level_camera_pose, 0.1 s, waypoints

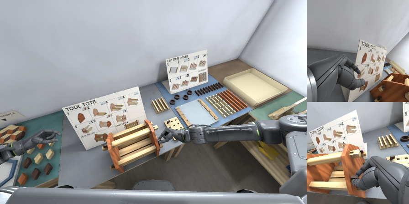R 34 581 210, -74 54 -40, -25 34 91, 0, tips 12 30 104, 14 44 106, 5 37 54, -9 34 49, -17 32 45. L -477 538 212, 94 32 6, 9 -9 -99, 8, tips 12 -25 105, 13 -53 105, 5 -36 62, -8 -33 56, -18 -33 50. Base. Camera 738, 0 78 63, 100 0 0
R509645303426554460475534591000t500500500i500500500m500500500r500500500l500500500 L381634303594532506509491401008t500500500i500500500m500500500r500500500l500500500 B500500500

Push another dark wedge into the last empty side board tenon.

R509646303426553460477537590000t502511496i502489495l501500500 L381634303594533505509491401007t500501500m500500499r500500499l500500499
